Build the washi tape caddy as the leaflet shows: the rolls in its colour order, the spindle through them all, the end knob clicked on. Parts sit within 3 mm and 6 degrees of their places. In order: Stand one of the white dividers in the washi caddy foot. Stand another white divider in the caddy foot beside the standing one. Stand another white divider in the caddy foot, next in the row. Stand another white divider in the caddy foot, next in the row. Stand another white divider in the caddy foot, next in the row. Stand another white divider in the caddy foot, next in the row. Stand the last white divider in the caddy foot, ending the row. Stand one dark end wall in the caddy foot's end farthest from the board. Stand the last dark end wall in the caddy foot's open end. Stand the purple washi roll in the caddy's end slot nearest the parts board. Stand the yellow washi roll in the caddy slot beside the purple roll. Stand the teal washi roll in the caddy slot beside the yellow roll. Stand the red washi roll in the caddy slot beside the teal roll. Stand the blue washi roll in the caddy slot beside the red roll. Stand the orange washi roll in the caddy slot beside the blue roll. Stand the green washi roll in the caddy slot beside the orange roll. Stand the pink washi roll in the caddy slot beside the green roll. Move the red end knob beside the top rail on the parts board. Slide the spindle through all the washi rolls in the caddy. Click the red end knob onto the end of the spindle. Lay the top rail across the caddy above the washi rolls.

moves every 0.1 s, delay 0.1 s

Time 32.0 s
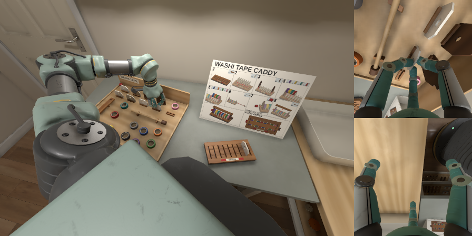C552 R633611207500600500425500566142t500418647i571541647m429541647e612550140 L469634381503600507441496581010t500516646i506496644m486493646e407560344 E542552

L522474486501507500500
L537478475501512500500
L550486467501515501500
L555491463501517501500e537511521
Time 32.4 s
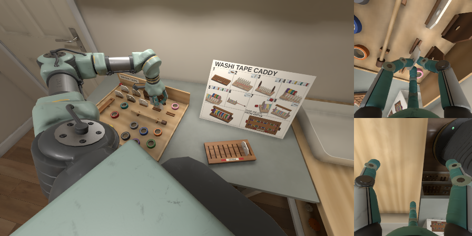C552 R633610207500600500425500566142t500418647i571541647m429541647e612550140 L474628378503600507446496584010t500516646i506496644m486493646e409560346 E542552

L558495462501518501500e544511523
L558496461501518501500
L558496460501519500500
L558496460501519500500
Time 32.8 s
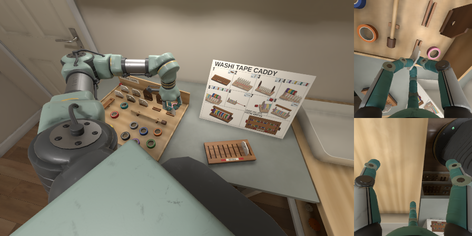C552 R633611207500600500425500566142t500418647i571541647m429541647e611550140 L492626366503600508463494593010t500516646i506496644m486493646e421563353 E542552

L558497460501519500500
L558497461501518500500
L558497461502518500500
L558497461502518500500
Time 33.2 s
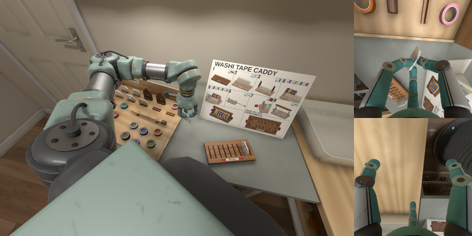C552 R633610207500600500425500566142t500418647i571541647m429541647e611550140 L511625354504600508483493598010t500516646i506496644m486493646e439567359 E542552

L558496461502519500500
L558497461501519501500
L558496461501519501500
L558497461501518500500
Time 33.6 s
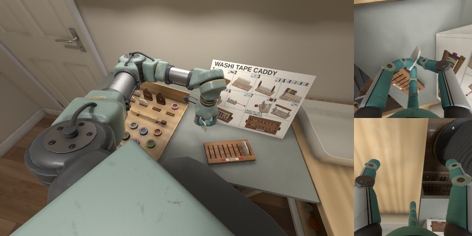C552 R633611207500600500425500566142t500418647i571541647m429541647e611550140 L530625342506599509504491600010t500516646i506496644m486493646e461568361 E542552

L558496461501518500500
L558497461501518500500
L558498461502519500500
L555501462502518500500
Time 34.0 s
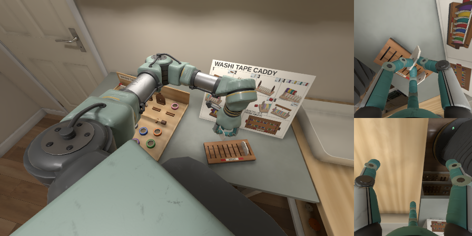C552 R632611207500600500425500566142t500418647i571541647m429541647e611550140 L549624330506599509524490597010t500516646i506496644m486493646e484568358 E542552

L546510468501515500500
L534517477501511500500
L519516486
L508510494500503499500
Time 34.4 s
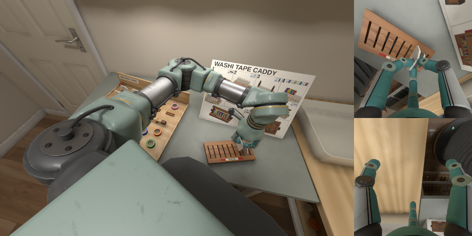C552 R632611207500600500425500566142t500418647i571541647m429541647e611550140 L565627319507599509540489591010t500516646i506496644m486493646e501568351 E542552

hold
hold
hold
hold
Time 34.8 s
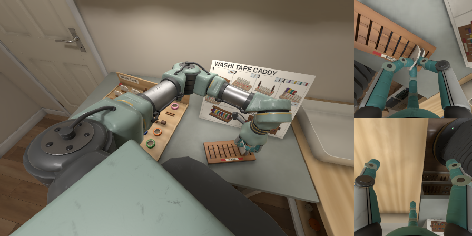C552 R632610207500600500425500566142t500418647i571541647m429541647e611550140 L568629318507599509543489590010t500516646i506496644m486493646e504570349 E542552

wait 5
L498498500
hold
hold
L498499500500501500500
L497500499
L497501499500502500500
